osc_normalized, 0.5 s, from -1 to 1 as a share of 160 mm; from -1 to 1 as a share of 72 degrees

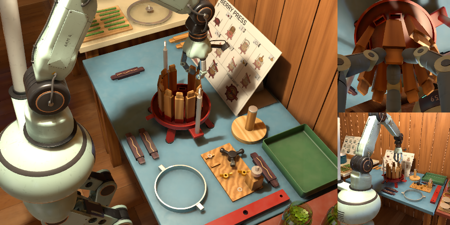R 456 -23 235, 1 0 -100, -87 -49 -1, 16, tips 0 -19 146, 16 11 146, -9 5 142. Base. Camera -53 -915 1136, 28 62 -73, 91 -42 -1

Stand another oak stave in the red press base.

[0.018, -0.039, -0.023, 0.000, 0.000, 0.000, 0.99, 0.000, 0.000, 0.000, 0.000, 0.000, 0.000, 0.000, 0.000, 0.000, 0.000, 0.000, 0.000]
